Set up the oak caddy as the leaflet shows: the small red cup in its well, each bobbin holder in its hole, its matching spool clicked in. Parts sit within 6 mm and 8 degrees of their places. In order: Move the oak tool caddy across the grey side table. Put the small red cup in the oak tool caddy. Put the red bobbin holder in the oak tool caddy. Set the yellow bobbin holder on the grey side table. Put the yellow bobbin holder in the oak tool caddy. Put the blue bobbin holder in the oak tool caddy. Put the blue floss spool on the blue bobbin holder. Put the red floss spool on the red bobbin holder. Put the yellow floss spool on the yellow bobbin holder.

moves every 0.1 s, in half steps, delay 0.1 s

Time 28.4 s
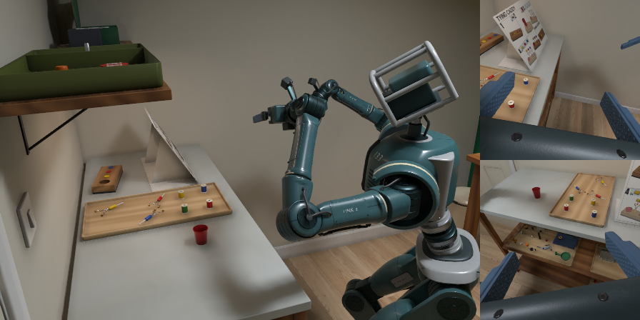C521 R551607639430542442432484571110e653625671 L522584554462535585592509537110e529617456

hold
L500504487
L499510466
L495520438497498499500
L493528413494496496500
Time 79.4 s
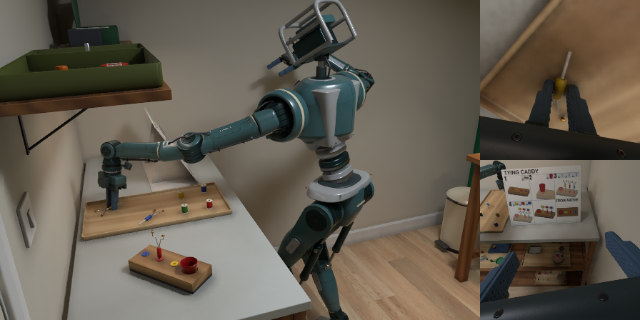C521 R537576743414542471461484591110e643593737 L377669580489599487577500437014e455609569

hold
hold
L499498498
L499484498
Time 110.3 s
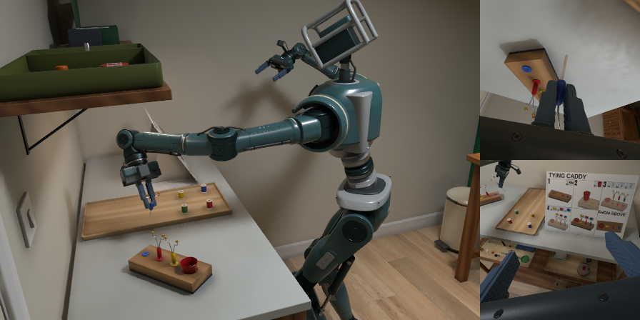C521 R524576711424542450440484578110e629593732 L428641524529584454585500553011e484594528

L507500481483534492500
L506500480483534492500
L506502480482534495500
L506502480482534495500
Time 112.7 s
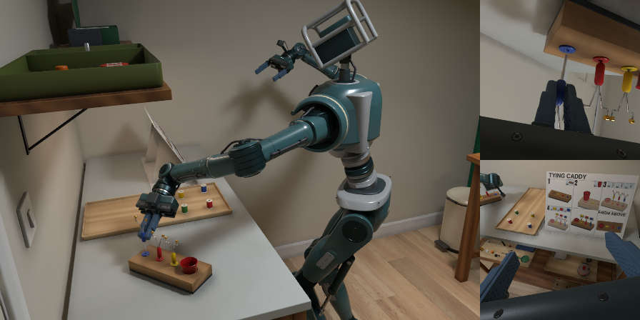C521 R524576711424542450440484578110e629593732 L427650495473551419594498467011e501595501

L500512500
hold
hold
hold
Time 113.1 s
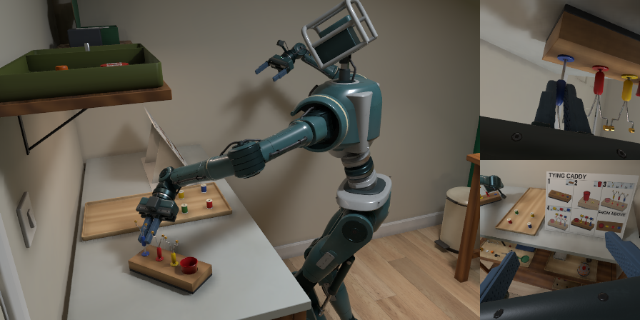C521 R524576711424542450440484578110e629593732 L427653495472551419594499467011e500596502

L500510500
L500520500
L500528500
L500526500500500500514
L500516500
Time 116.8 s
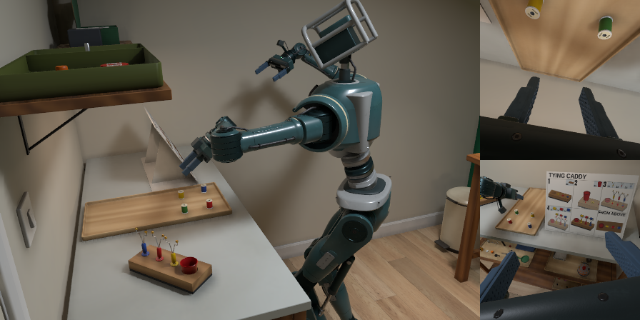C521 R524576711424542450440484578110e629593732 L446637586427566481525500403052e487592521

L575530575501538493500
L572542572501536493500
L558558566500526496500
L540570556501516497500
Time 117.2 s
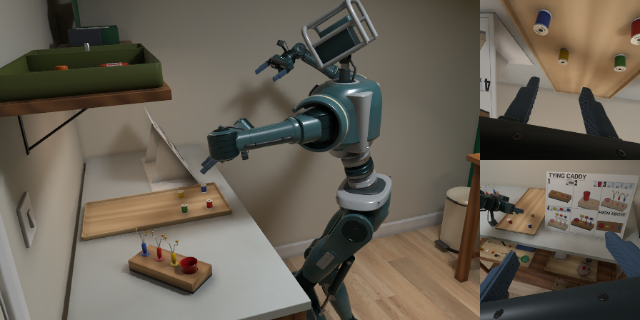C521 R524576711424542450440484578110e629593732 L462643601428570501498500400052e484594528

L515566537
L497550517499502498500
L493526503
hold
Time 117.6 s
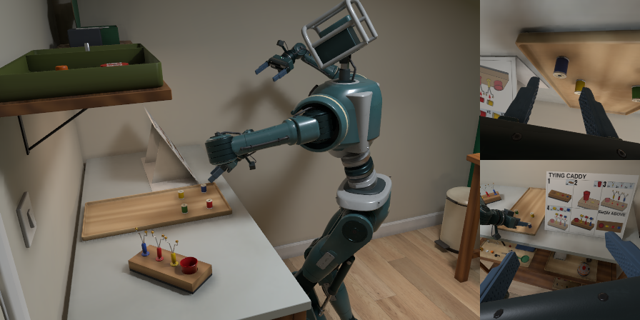C521 R524576711424542450440484578110e629593732 L466656609430571506491500400052e482601536

hold
L500500500
L503498501
L513482498
L526460499
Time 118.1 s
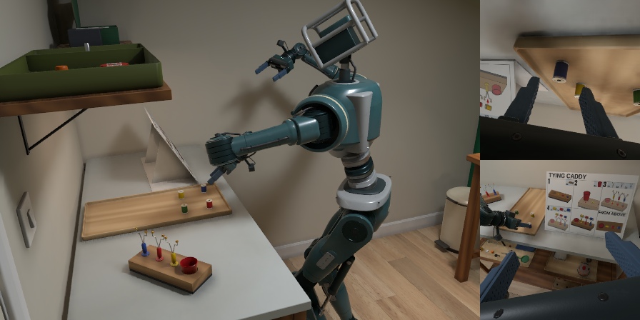C521 R524576711424542450440484578110e629593732 L466657609430571506491500400052e482601536

L540436496
L551422496
L547430496e493458519
L534450497e492454517
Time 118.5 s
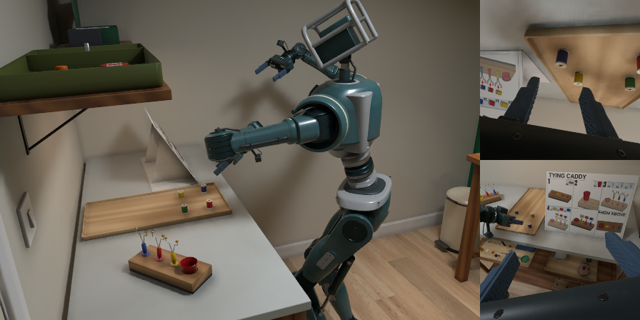C521 R524576711424542450440484578110e629593732 L474645608430571507491500400052e481597537

L517476499e495470509
L504492500500500500500
hold
hold
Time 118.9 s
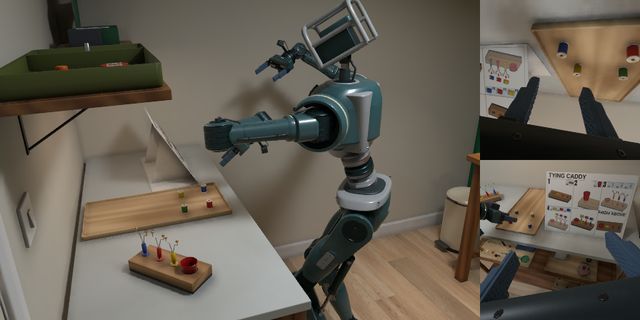C521 R524576711424542450440484578110e629593732 L478639608430571507491500400052e481590539

L489518501500500500484
L479538501
L463560502
L453574503
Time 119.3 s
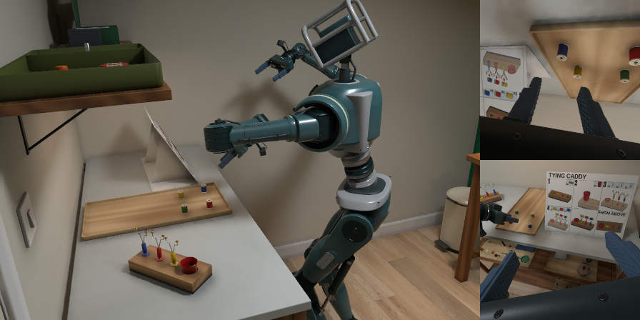C521 R524576711424542450440484578110e629593732 L475644608430571507491500400038e481594538

L444584504
L444584502
L446570503
L453554503
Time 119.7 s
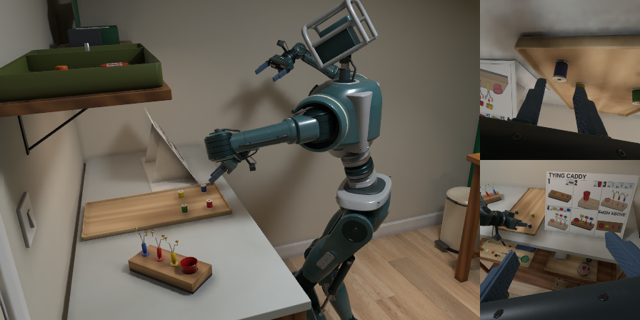C521 R524576711424542450440484578110e629593732 L465659609430571506491500400036e482599537

L464536504
L477524502
L489512501
hold
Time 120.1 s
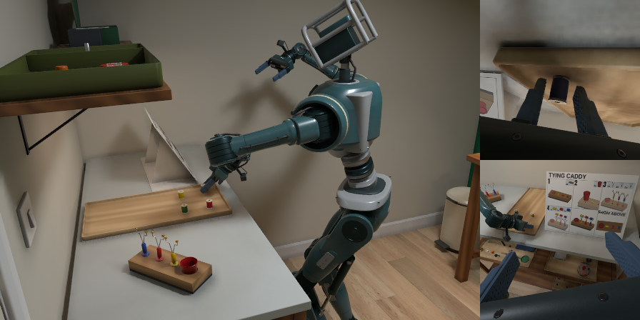C521 R524576711424542450440484578110e629593732 L457668610430571507491500400036e482602537

hold
L500498500500500500464
hold
hold
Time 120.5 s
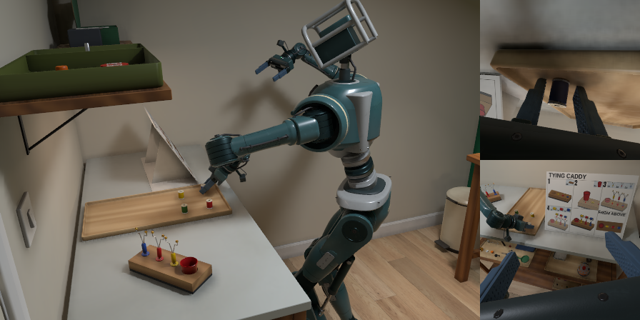C521 R524576711424542450440484578110e629593732 L457668610430571507491500400033e482602537

hold
hold
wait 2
L500490500
L500478500
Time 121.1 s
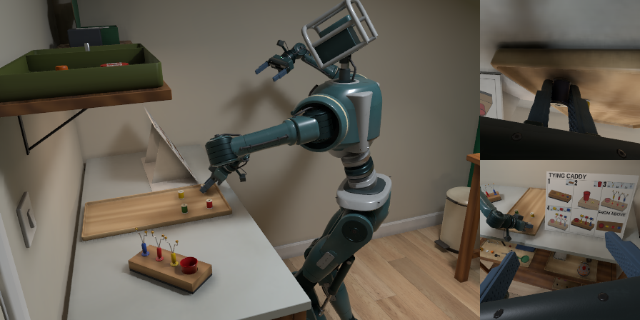C521 R524576711424542450440484578110e629593732 L457668610430571507491500400020e482602537

L500462500
L500454500
L500458500
L500468500
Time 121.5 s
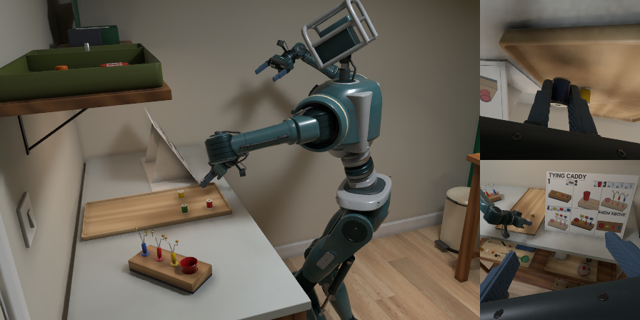C521 R524576711424542450440484578110e629593732 L457661610430571507491500400020e482599536

L500482500
hold
hold
hold
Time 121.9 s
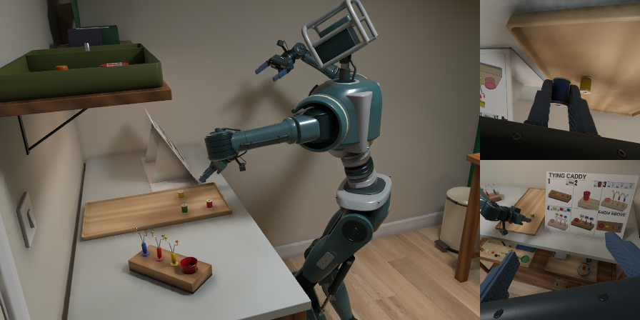C521 R524576711424542450440484578110e629593732 L457657610430571507491500400020e482597535

L503480496
L508456489500498500500
L520436468500492496500
L531430448499484489500
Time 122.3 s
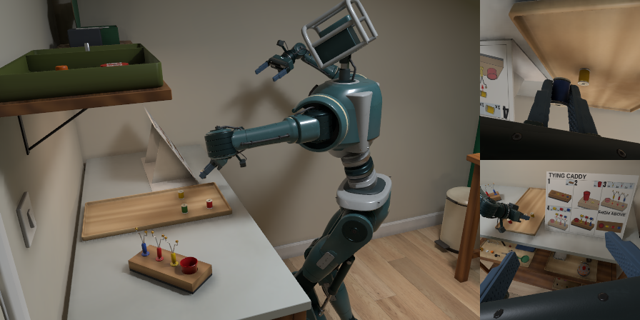C521 R524576711424542450440484578110e629593732 L458651608430571506492500400020e482595534

L533442440499474485500
L533458443500468482500
L529472449501466479500
L524480453501466479500
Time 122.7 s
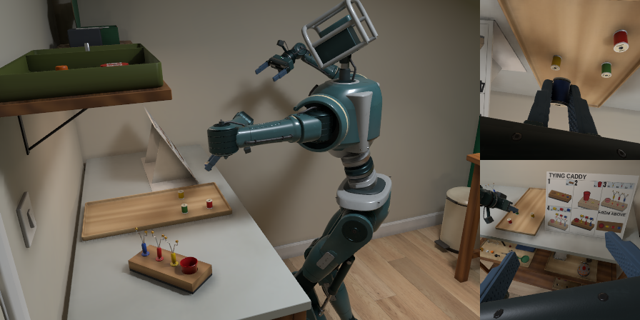C521 R524576711424542450440484578110e629593732 L465640596438578494510501401020e484589526

L522484454504466480500
L521484455504466480500
L521486455506466480500e514486473
L521486455507466481500
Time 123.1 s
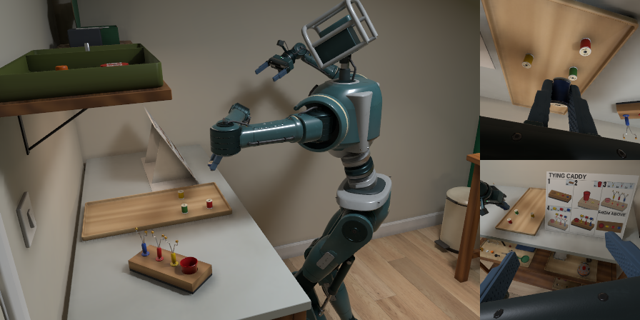C521 R524576711424542450440484578110e629593732 L470636587453586483534500406020e486588522

L520488453509466482500
L517488452509466482500
L515488453510466484500
L515490453510466484500
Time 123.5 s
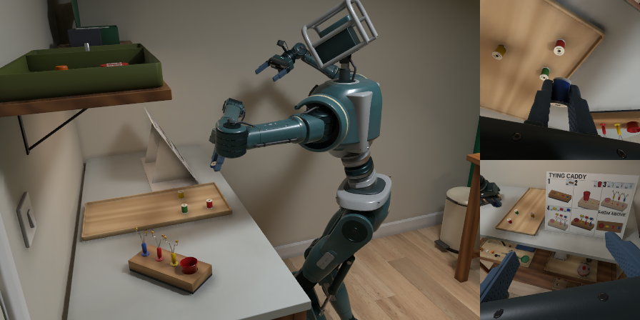C521 R524576711424542450440484578110e629593732 L474633577469593479556500417020e491586514

L514490451513466485500
L512490450513466485500
L509492449514466487500
L506492448516466486500
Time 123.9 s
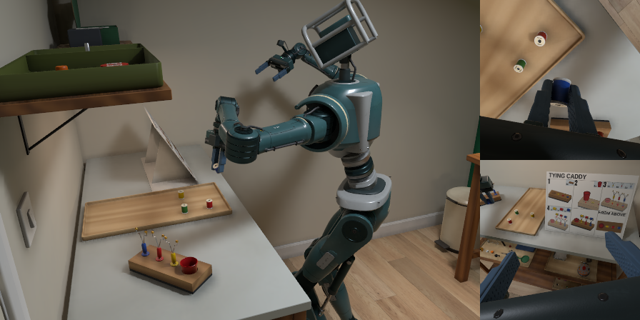C521 R524576711424542450440484578110e629593732 L476631567484597482575500434020e498586504

L505492449516466488500
L504492447515468490500
L502494448515468490500
L500494449518466491500
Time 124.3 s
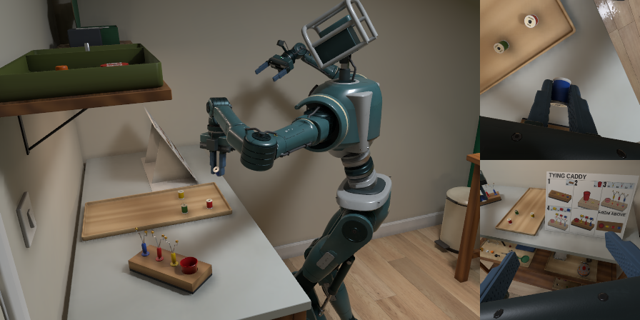C521 R524576711424542450440484578110e629593732 L477629556495599491588500453020e509588494

L498496448519466493500
L495496447517468494500
L493496448517468494500
L491496449518466496500
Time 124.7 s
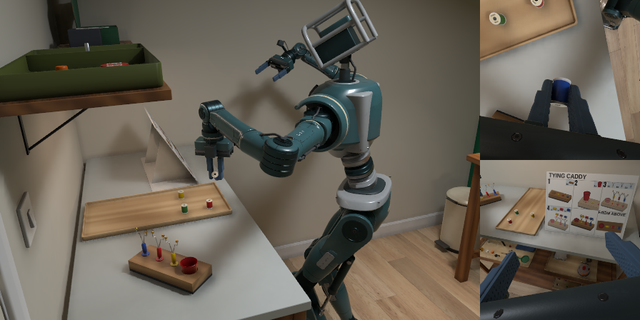C521 R524576711424542450440484578110e629593732 L477628545502600504597499476020e521589486

L489496450519466498500
L488496451520466500500e551512482
L485498450520466500500e549516486
L485498450519468502500
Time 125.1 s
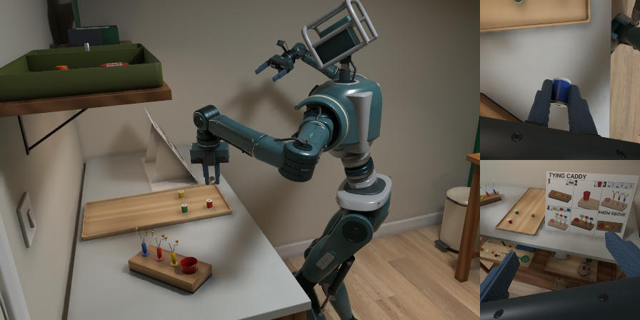C521 R524576711424542450440484578110e629593732 L474628535500598518600499501020e532590482

L483498450519468502500
L481500451517466503500
L480500452518466505500
L480498452519466507500
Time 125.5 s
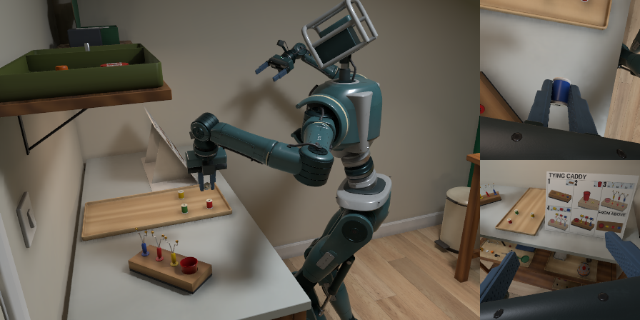C521 R524576711424542450440484578110e629593732 L470627524493595531597499525020e541593479

L478498453519466507500
L476500454518466509500e528516498
L474500455516468510500
L474500455516466510500
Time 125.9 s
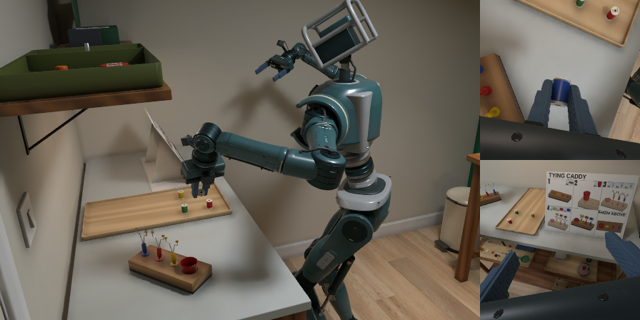C521 R524576711424542450440484578110e629593732 L465627515479589540588499548020e548595478

L474500455516466510500
L472500456515466513500
L473500457513468514500
L470502455514466516500e521516501
